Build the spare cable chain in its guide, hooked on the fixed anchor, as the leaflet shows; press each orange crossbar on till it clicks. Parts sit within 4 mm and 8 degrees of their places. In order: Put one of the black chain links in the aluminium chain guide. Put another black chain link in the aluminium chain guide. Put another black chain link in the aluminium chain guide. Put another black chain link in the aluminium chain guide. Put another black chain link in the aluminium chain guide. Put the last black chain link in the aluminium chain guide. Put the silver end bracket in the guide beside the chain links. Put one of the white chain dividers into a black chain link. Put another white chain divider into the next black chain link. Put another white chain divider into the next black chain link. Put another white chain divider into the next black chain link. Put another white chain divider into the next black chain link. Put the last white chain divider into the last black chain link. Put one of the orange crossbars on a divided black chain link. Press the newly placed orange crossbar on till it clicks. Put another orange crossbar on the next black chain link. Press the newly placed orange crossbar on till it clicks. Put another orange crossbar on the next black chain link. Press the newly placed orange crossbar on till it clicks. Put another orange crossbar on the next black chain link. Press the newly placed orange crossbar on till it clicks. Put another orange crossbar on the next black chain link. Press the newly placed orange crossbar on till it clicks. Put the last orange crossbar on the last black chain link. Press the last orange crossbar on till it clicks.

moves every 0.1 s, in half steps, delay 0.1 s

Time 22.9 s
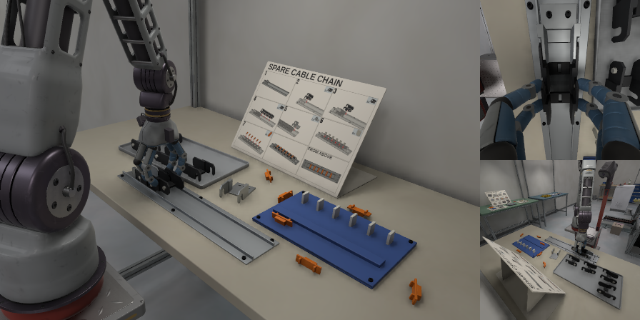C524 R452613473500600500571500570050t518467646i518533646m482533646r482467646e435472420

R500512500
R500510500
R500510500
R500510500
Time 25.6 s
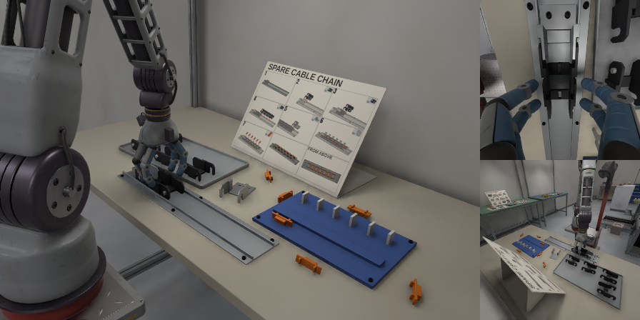C524 R452611473500600500571500570066t518459646i518541647m482541646r482459646e435472419

R488472581500496500500
R484490605500494500500
R480496616500492500500
R481500623500492500500
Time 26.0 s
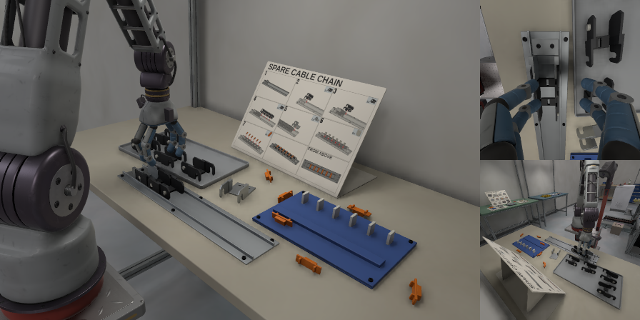C524 R449604489500600500569500572066t518459646i518541647m482541646r482459646e433474423

R481500623500494500500
R481500623500494500500
R479500622502494500500
R480500620502494500500
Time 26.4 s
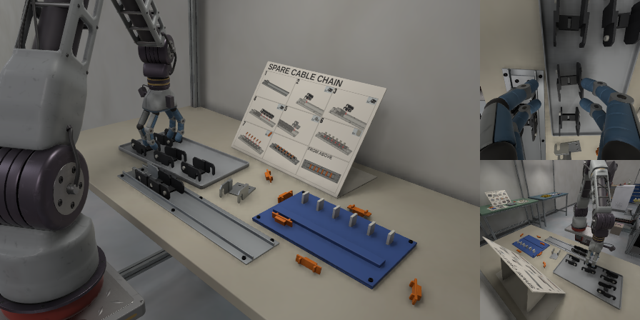C524 R445604514500600499566501575066t518459646i518541647m482541646r482459646e433483440

R482500621502494500500
R482502619502494500500
R483504615500494500500
R484512593
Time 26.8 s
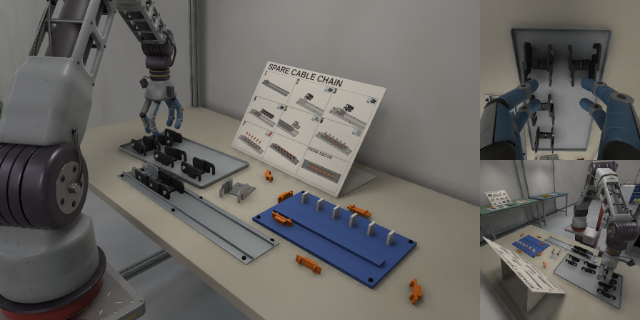C524 R441605539500600500562500578066t518459646i518541647m482541646r482459646e431497455

R490524565502496500500
R495524534
R498522514
R500512502
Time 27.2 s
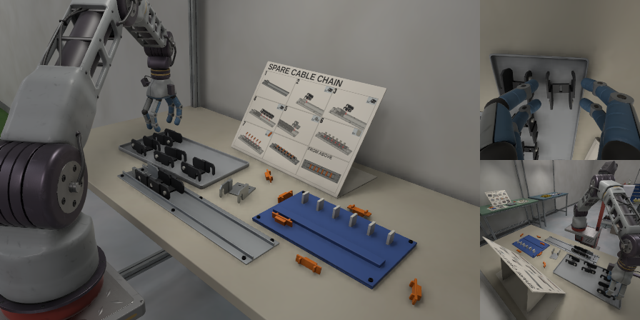C524 R438609553500600499560501580066t518459646i518541647m482541646r482459646e430510466

hold
hold
hold
R500506500
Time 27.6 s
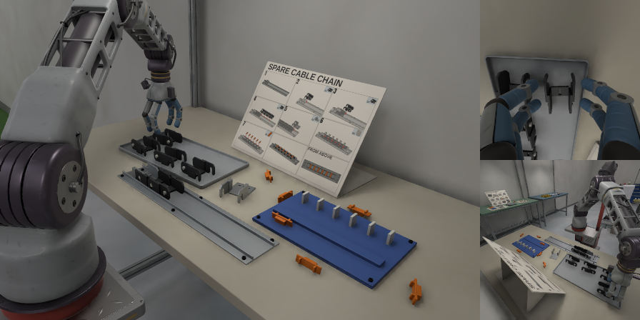C524 R438610554500600500560500580066t518459646i518541647m482541646r482459646e430511466

R500512500
R500520500500500498500
R500522500
R500520500
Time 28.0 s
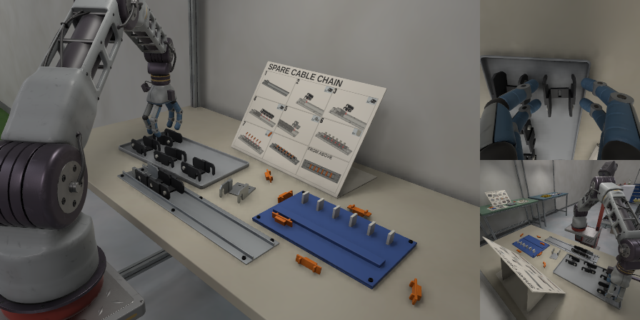C524 R438613554500600500560500580066t518459646i518541647m482541646r482459646e430511467

R500516500t500502500i500498500m500498500r500502500
R500510500t500505500i500495500m500495500r500505500
R500506500
Rt500505500i500495500m500495500r500505500
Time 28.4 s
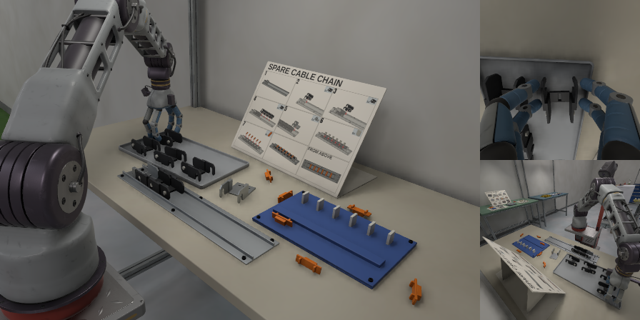C524 R438616554500600500560500580060t518462646i518538647m482538646r482462646e430513468

Rt500505500i500495500m500495500r500505500
Rt500505500i500495500m500495500r500505500
Rt500505499i500492499m500492499r500508499
Rt500516496i500475493m500476494r500524494
Rt500526491i500461485m500462486r500538486
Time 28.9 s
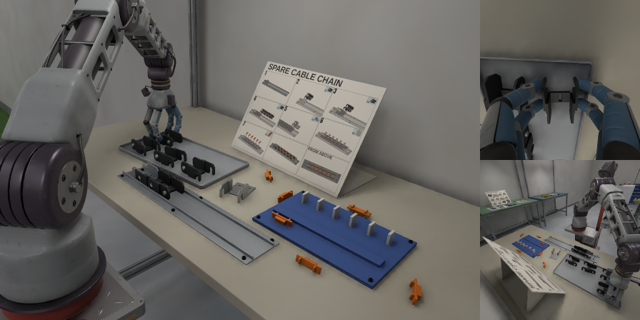C524 R438616554500600500560500580052t518466646i518535647m482534647r482466647e430513468

R500498500t500526491i500461485m500462485
R500486500t500524493i500465488m500465488r500535488
R500470498t500522494i500467489m500468489r500533489
R504450486500502500500t500521494i500469490m500470490r500531490
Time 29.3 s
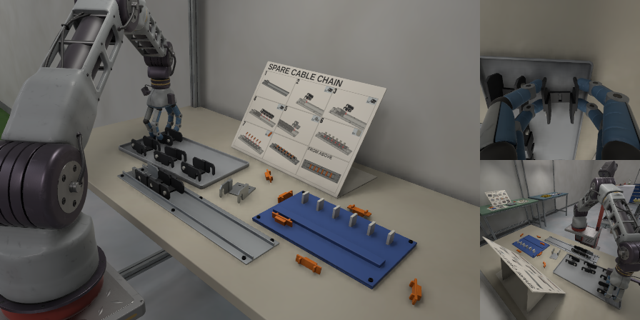C524 R438614554500600500560500580050t518468646i518533646m482533646r482467646e430512467

R508442471t500520495i500470491m500471491r500530491
R516450438500502500500t500519495i500471491m500472491r500529491
R524470407500504500500i500472492m500472492r500528491
R530484381500506500500m500473492
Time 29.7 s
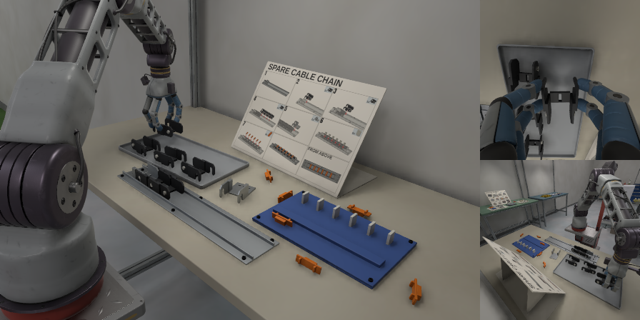C524 R441604545500600501561499579050t518467646i518533646m482533646r482467646e431503461

R532494371498506500500r500528492
R532494367498506500500
R532496367498506500500
R532496367498506500500
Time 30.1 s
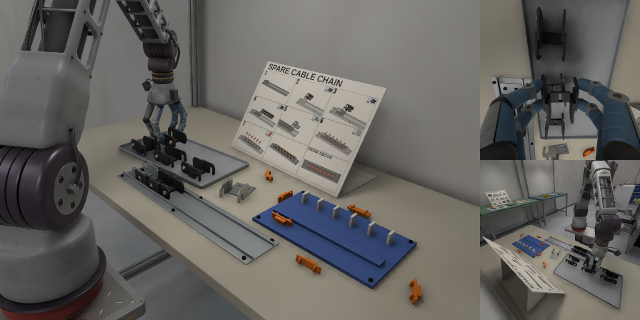C524 R448603518501600501565499576050t518467646i518533646m482533646r482467646e433486443

R532496367498506500500
R534496368498506500500
R534496370500506500500
R532498369498506500500
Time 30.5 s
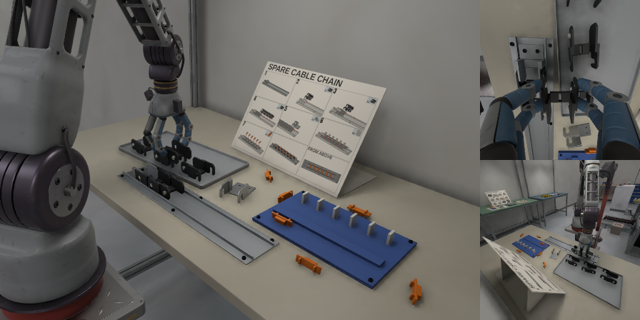C524 R455602490501600501568499573050t518467646i518533646m482533646r482467646e435475425

R531498373498506500500
R526508395
R520516422498504500500
R511522457498502500500
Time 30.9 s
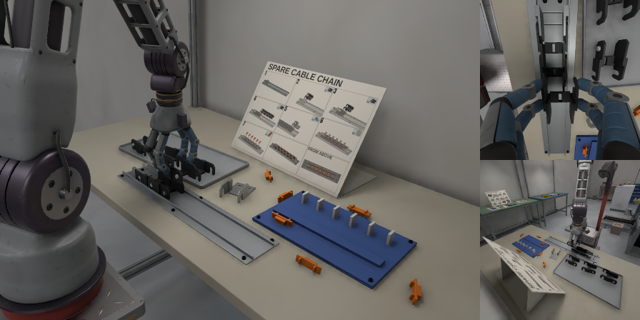C524 R461602466501600501570499571050t518467646i518533646m482533646r482467646e435468409

R505520483
hold
R500504500
hold
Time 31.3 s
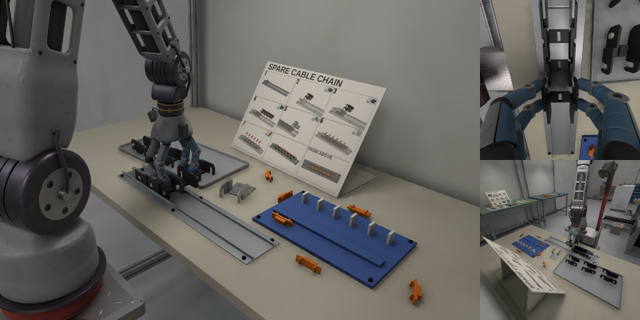C524 R462606463501600500571499571050t518467646i518533646m482533646r482467646e436468408

R500500500
hold
R500502500
R500506502498500500500
R500510502
R500512500
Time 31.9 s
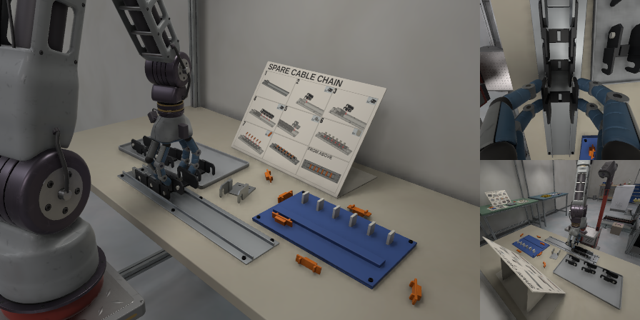C524 R462607463501600499571500571050t518467646i518533646m482533646r482467646e437469409

R500512498
R500510500
R500510500
R500512500
